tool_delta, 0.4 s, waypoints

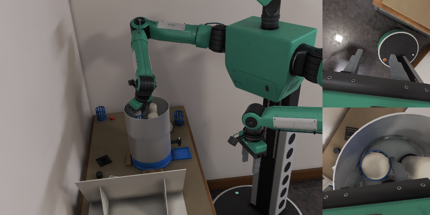R -173 866 1401, -29 93 24, 64 0 77, 58. L 274 842 981, 0 100 0, -33 0 94, 58. Base. Camera 1150, -3 51 86, 100 6 0

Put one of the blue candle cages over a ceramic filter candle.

R500500501500500500515 L501501500500499500500 B500500501
